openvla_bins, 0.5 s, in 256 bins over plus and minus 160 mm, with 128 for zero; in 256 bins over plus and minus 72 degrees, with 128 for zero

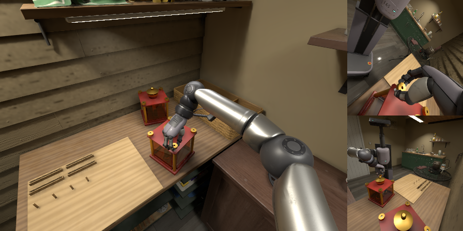R 3 108 555, 0 80 61, -75 40 -52, 15, tips 14 24 104, 20 50 105, 6 53 105, -9 36 47. Base. Camera 593, 0 -79 -61

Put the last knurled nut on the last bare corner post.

128 134 133 128 128 128 0 128 128 128 128 128 128 128 128 128 128 128 128 128 128 128
